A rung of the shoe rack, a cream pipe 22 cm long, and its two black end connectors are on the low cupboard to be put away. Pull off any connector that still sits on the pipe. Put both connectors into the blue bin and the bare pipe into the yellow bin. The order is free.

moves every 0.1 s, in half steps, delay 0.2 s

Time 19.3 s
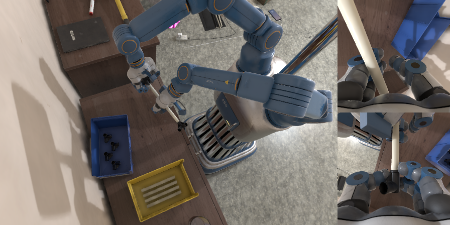C568 R490687357530594487424515436008t500484607i515516609m484514608e541617397 L500702335452584474442447438003t500499611i513473624m484474623e579614311

Lt500502502i501519493m500521492
Lt500511507i503545457m500545453
Lt500522510i503534421m501530418
Lt500525510i500507415m502501415
Lt500519506
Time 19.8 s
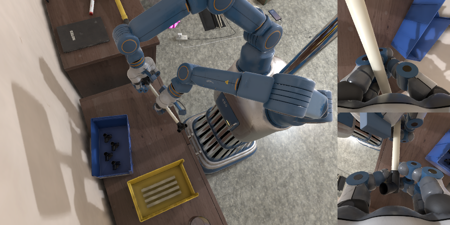C568 R490687357530594486424515436008t500484607i515516609m484514609e541617398 L500702335451584474442447438000t500497611i517498612m481503608e579614311

Lm502480467
Ri496493497m503493495 Lt500504500i500482481m500481480
R500498500500500500500 Lt500504500i499480480m500479480
Rt500505498i496495498 L502498501502498501500i499478480m500477479
Rt500503499i496496498m502494496 L502500501505490503500i499476479m500475479
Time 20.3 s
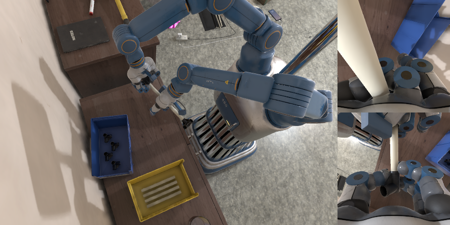C568 R490687357531594486425515436008t500485606i517515608m484515610e541617398 L500702335451584474442447438000t500517619i515511551m485512551e579614311

R501500503 L503500499509482504500i499474479m500472479
R495498508t500504498 L503498499513480506500i499472479m500470479
R487498516i495496498m502494495 L501498498513480506500i499470480m500469479
R484498521t500505497i495495498m502493495 L502498497508486503500i499469480m500467479
R481498526t500506496i494495497m501492494 Li499468479m500466479
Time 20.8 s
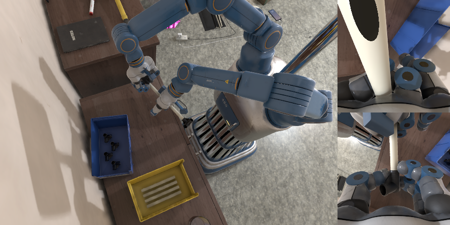C568 R490687358531594486425515436009t500484607i518515608m486516610e541617398 L500702336451584474453450427000t500520619i515511550m485512550e579614311

R478498531t500507495i493494497 L504500491i499467479m500465478
R477496533 Li498466478
R476496530 L504498491
R480498528
R486498522 L504498491504502505500
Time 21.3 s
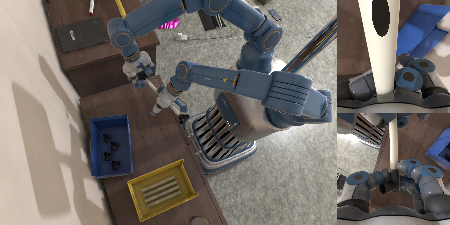C568 R485686362531594486425515436008t500484607i518514608m487515610e539619399 L500702336454584472456451425000t500520619i515511550m485511549e578615312

hold
hold
Ri492495497m500492494 Li499466478
hold
hold
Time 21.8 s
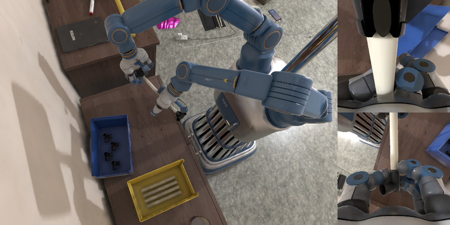C568 R484685365531594486425515436008t500484607i518515608m486515610e538621400 L500702336453584472456450425000t500520619i515511550m485511549e578615312

R500502504 L502496494502508501500
R502502501 L500496496498516499500
R506502494 L500496496496518500500
R509504489 L501496498494516498500
R516504482 L502496501498512499500
